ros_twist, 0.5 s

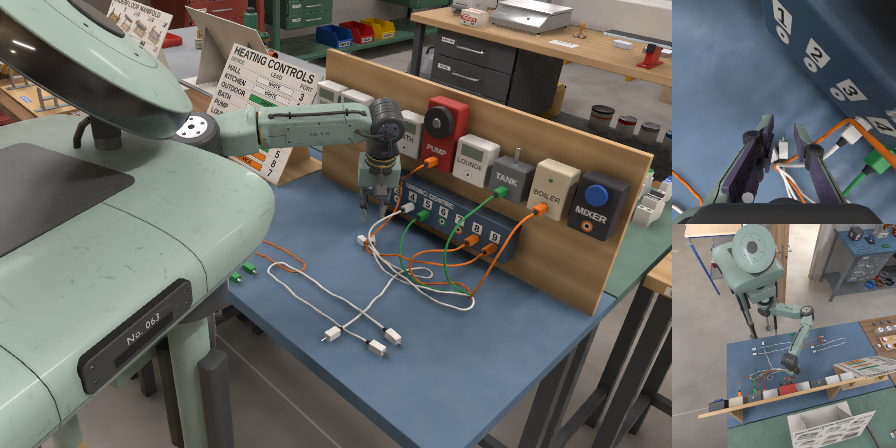R 788 -80 915, 23 12 -97, 44 -90 0, 26. Base. Camera -258 -466 1558, 78 35 -52, 44 -90 5

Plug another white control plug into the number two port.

twist: {linear: {x: -0.002, y: -0.005, z: -0.020}, angular: {x: 0.00, y: 0.00, z: 0.00}}
gripper: {position: 0.026}
cmd_vel: {linear: {x: 0.000, y: 0.000}, angular: {z: 0.000}}
